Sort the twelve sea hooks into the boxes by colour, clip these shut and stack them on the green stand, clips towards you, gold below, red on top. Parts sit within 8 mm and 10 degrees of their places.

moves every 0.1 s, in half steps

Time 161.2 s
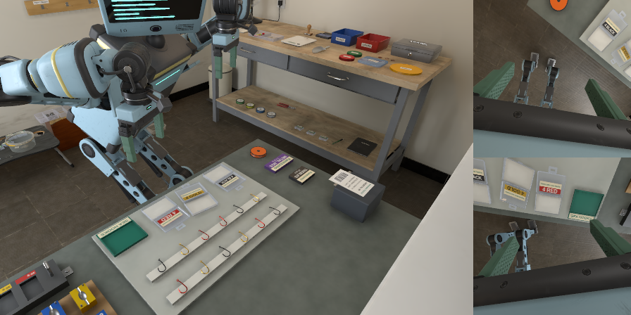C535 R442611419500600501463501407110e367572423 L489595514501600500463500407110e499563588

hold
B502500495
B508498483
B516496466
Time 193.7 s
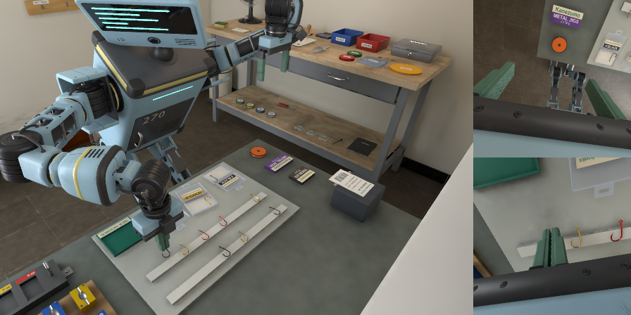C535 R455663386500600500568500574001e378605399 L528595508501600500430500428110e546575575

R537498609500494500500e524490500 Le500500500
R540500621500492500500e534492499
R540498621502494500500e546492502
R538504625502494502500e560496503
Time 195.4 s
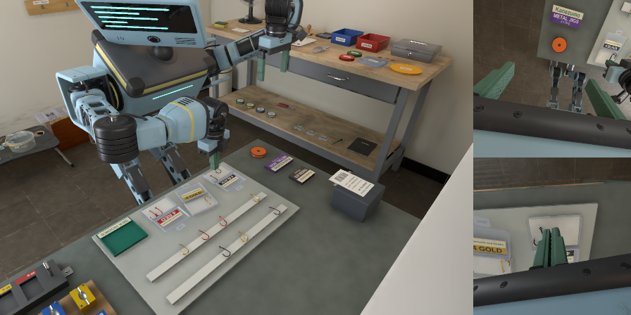C535 R482663468500600500555500583001e428600413 L528595508500600500430500428110e546575575

R500512500
R498524500
R498526500500498500500
R500520500
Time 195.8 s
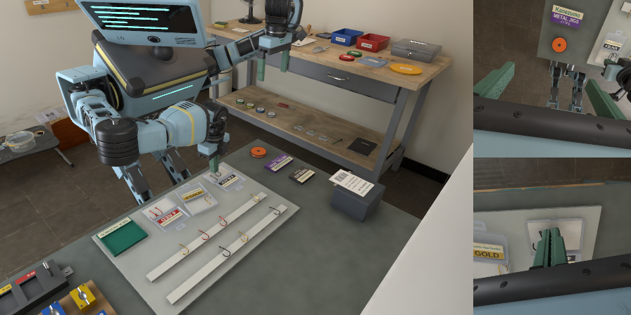C535 R482666468500600500555500584001e428603413 L528595508500600500430500428110e546575575

hold
R500504500500500500510
R500500500500500500508
hold
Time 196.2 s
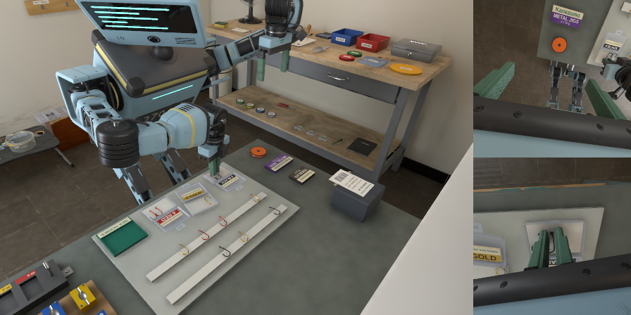C535 R482668468500600500555500584009e428604413 L528595508500600500430500428110e546575575

R500500500
R500498500
R500486500
R504474496
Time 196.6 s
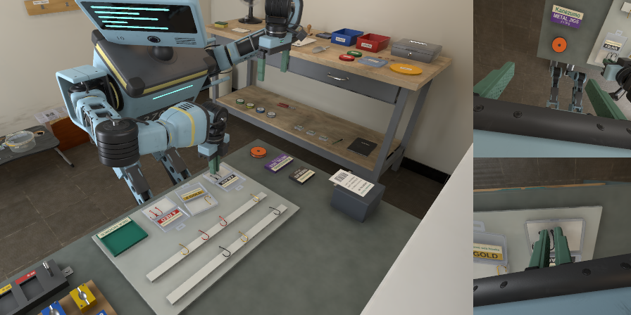C535 R482666468500600500555500584009e428603413 L528595508500600500430500428110e546575575

R519476482500502500500e498480500
R537484465500506498519
R560492445500508500500
R577498428500508500500
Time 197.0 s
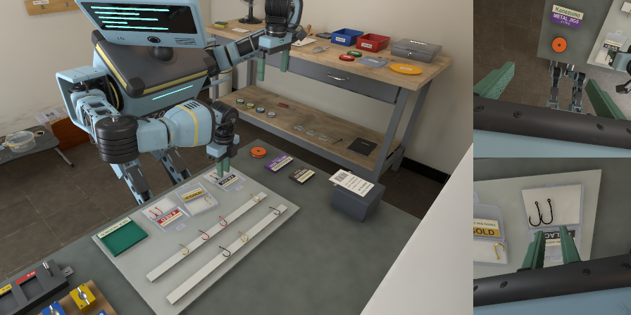C535 R492663459500600500558500581028e428601413 L528595508501600500430500428110e546575575

R584500419500510500500
R588500415500510498500e530506520
R590500415498510498500e538502529
R588500417498510498500e545508537
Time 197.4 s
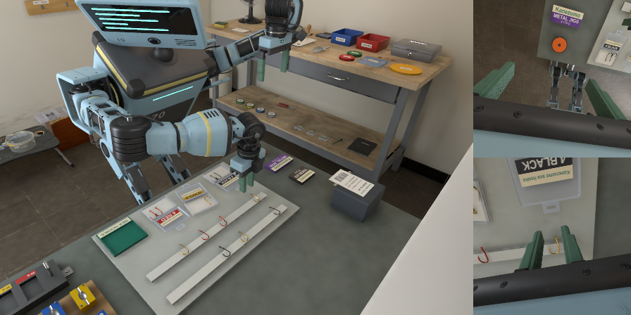C535 R511662441500600500564500577028e435603418 L528595508501600500430500428110e546576575

R580500425498508498500e552510544
R571502432498508498500e550512548
R556500445498506498500e544510547
R537500463498504498500e533506538
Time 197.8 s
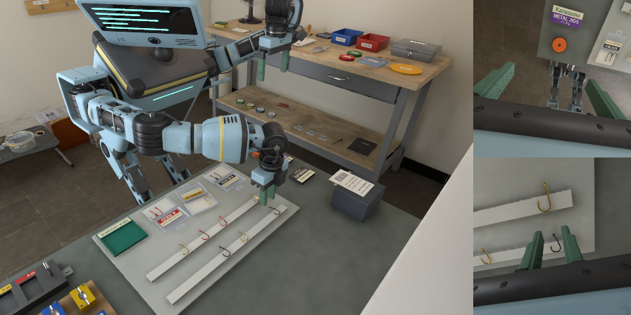C535 R524663428500600501568500573028e445605428 L528595508501600500430500428110e546576575

R521502480
hold
R502500498
R502500498500502500500
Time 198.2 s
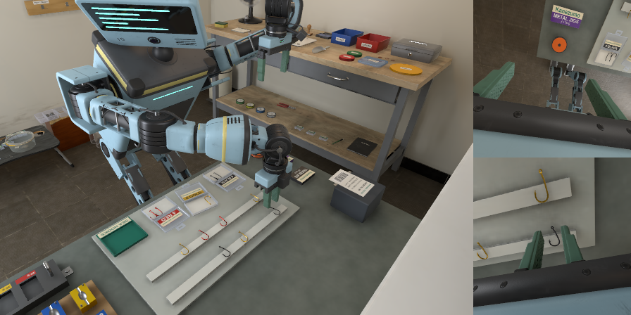C535 R526663427500600500569500573028e448606431 L528595508501600500430500428110e546575575

R500500500
R500500502500500500500
hold
hold
R500514502500500500486
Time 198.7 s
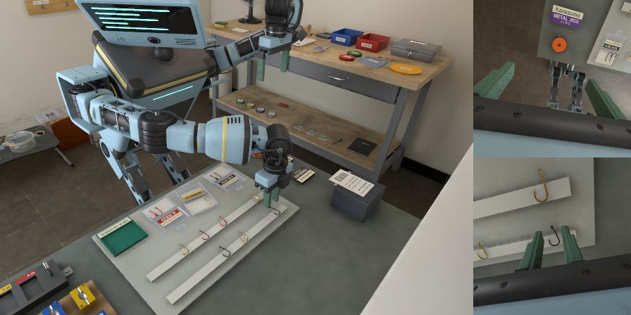C535 R526663427500600500569500573028e448606431 L528595508500600500430500428110e546575575

R500526504
R500528502
R500520500
hold
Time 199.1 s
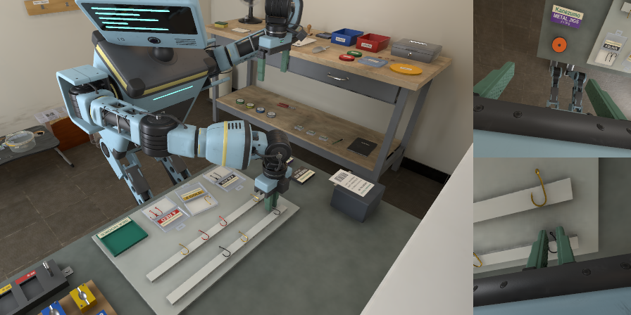C535 R526668427500600500569500573014e448609431 L528595508500600500430500428110e546575575

R500504500500500500486
hold
hold
hold
R500498500
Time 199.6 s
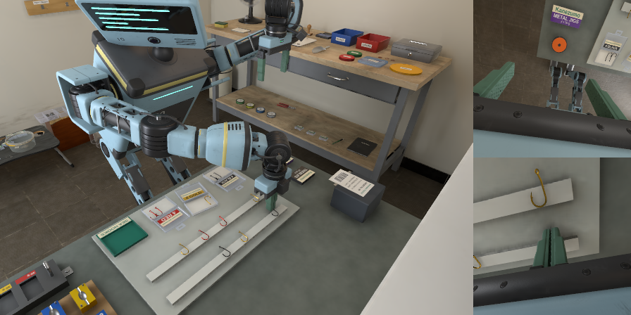C535 R526668427500600500569500573001e448609431 L528595508500600500430500428110e546575575

R498486502
R496472504
R483472517500498500500
R469482537500496500500
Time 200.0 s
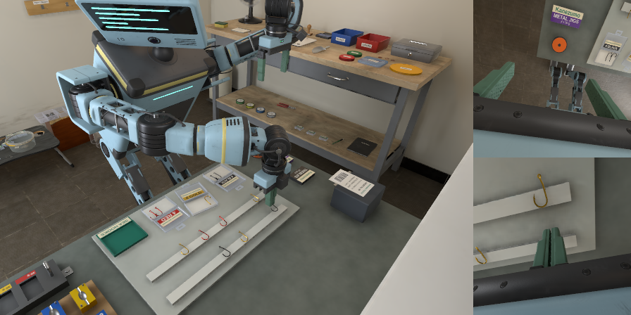C535 R524664429500600500568500573001e446606429 L528595508500600500430500428110e546575575

R452492554500494500500e461482457
R441498565502492500500e457480457
R430500576502492502500
R422500584500490502500
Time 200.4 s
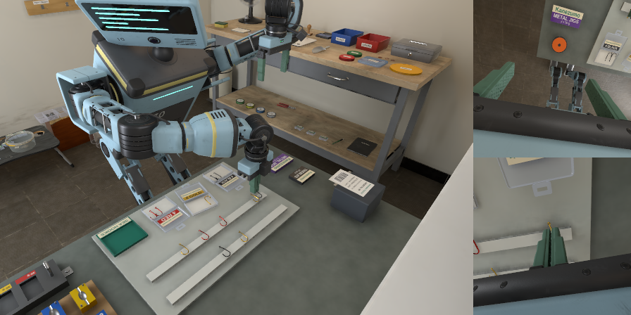C535 R512663442501600500564500577001e437603420 L528595508500600500430500428110e546575575

R419500591502490502500
R419500593502490502500e479490484
R421502588502490502500e487490491
R424500584500490502500e492492495
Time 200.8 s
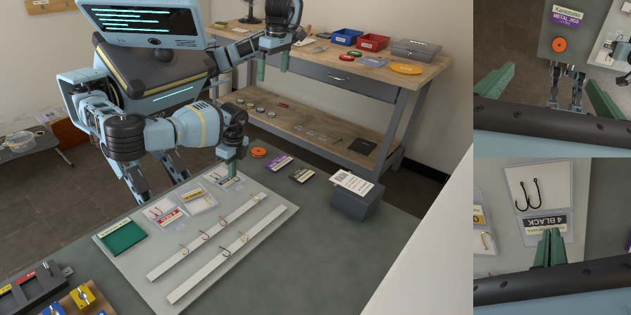C535 R495663461501600500558500581001e432601416 L528595508500600500430500428110e546576575

R439498569502492502500e498492500
R461502545502496502500
R480504524
R493500509
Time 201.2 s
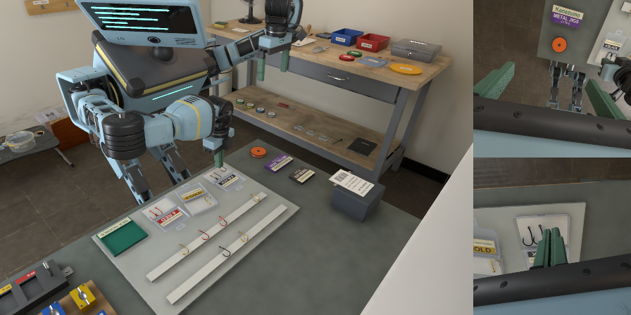C535 R486663472500600500555500583001e432600416 L528595508500600500430500428110e546575575

hold
R500500500
hold
R500508500500498500500
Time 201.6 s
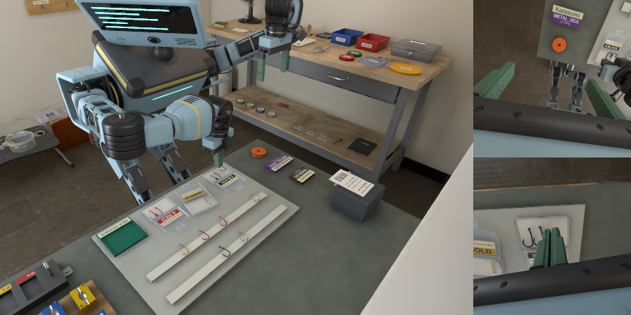C535 R485663472500600500555500583001e432600416 L528595508500600500430500428110e546575575

R500520500
R500524502
R500520502
R500514500
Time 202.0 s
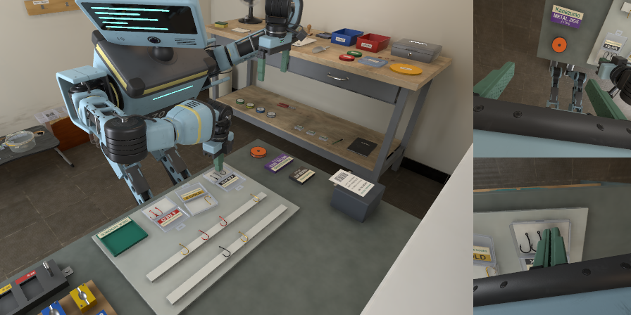C535 R485667472500600500554500584001e432603416 L528595508500600500430500428110e546575575

R500508500500500500510
R500502500500500500508
hold
R500490498
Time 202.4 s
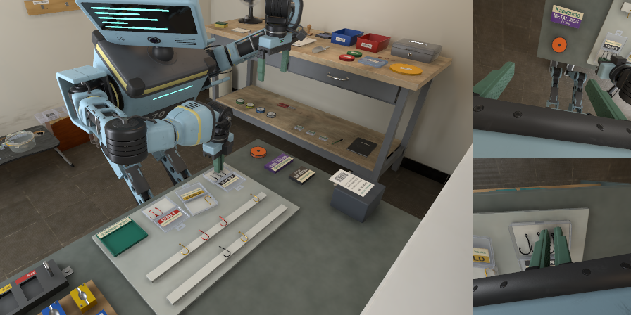C535 R485668472500600500554500584008e432603416 L528595508500600500430500428110e546575575

R502474496
R515472483500504500500
R535482461500508500520
R557492433500510500500e500498500
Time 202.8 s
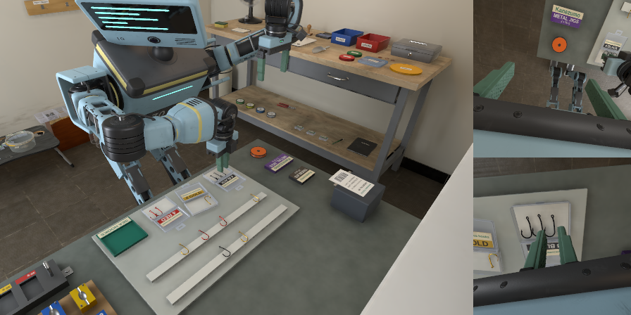C535 R491663466500600500558500582025e431601415 L528595508501600500430500428110e546575575

R575498412500514500500e502500502
R583498405498516498500e513506509
R581500405498514498500e519506515
R566500423500512500500
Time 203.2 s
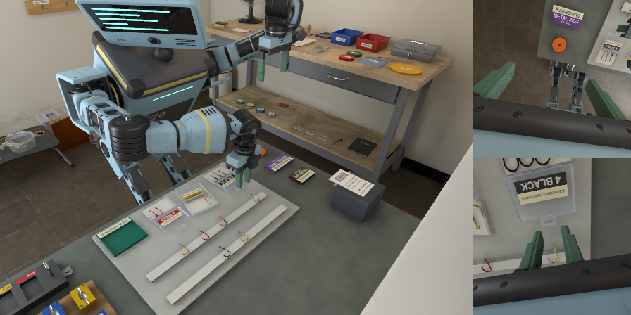C535 R507663446500600500566500575028e434602417 L528595508500600500430500428110e546576575

R546498448500510498500
R526500472
hold
R502500498498500500500
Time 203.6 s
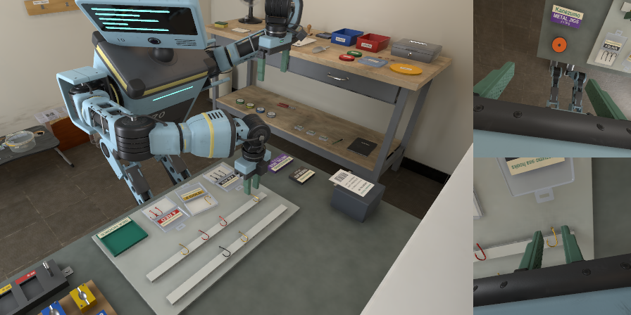C535 R512663441500600500569499573028e437604419 L528595508501600500430500428110e546576575

hold
R500500500500500500486
R500510502
R502522502
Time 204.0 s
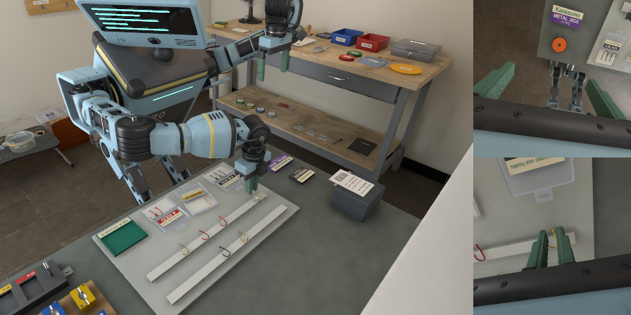C535 R512664441500600500569500573014e437604420 L528595508501600500430500428110e546576575

R502526502
R500522502
R500514500
R500506498500500500486
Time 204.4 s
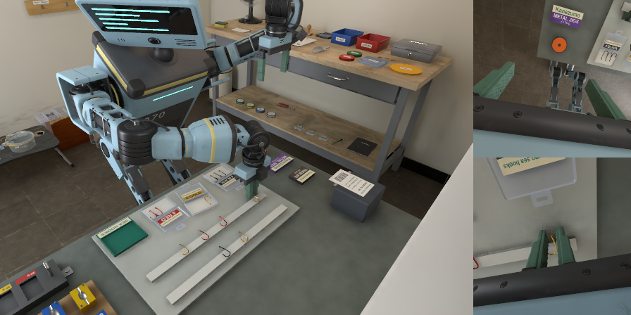C535 R512668441500600500569500573014e437607420 L528595508500600500430500428110e546576575

R500502500
hold
hold
hold
R500490500
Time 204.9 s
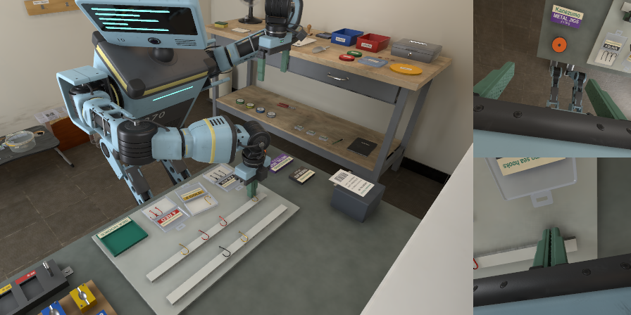C535 R512668441500600500569500573001e438607420 L528595508500600500430500428110e546576575

R498474500500502500500
R492470497500518500500e492476495
R483480493500540500500
R475488490500568500500
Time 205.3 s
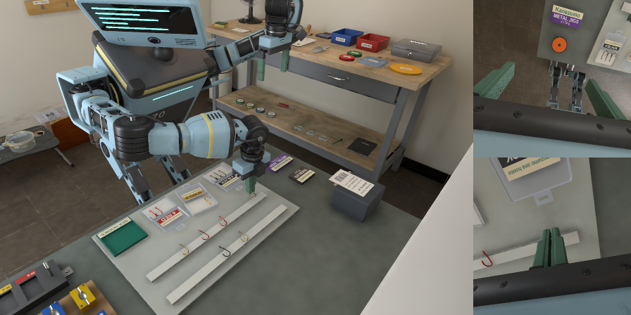C535 R511663441500600500579500562001e436603419 L528595508501600500430500428110e546575575

R465496487500590500500
R459500485500602502500e464490475
R457502485502606502500e462488475
R457500485502608500500e464488477
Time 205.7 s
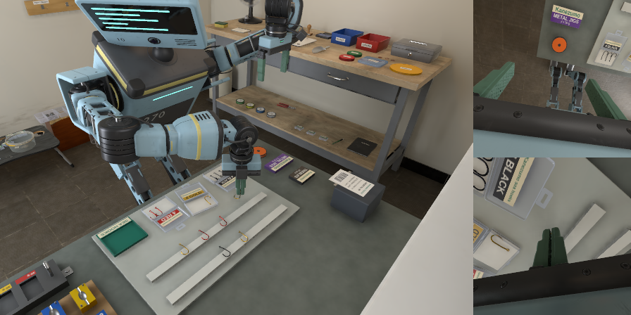C535 R502663437500600500600500494001e428601413 L528595508500600500430500428110e546576575

R457500485502610500500e460488477
R457500483502610502500e460488479
R457500483502608502500
R459500485500608502500
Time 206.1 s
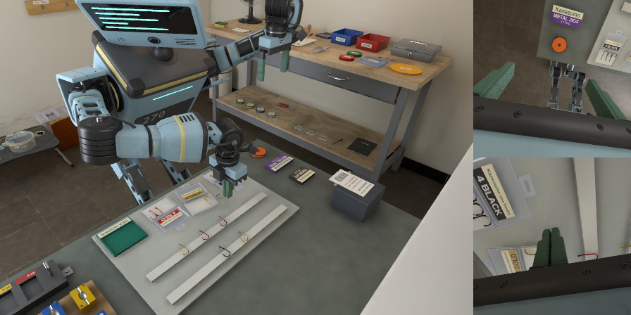C535 R493663434501600500563500423001e419599408 L528595508500600500430500428110e546576575

R459500485500608502500e465488485
R457500485502608502500
R457498485502608502500
R459500485500606502500e459490487
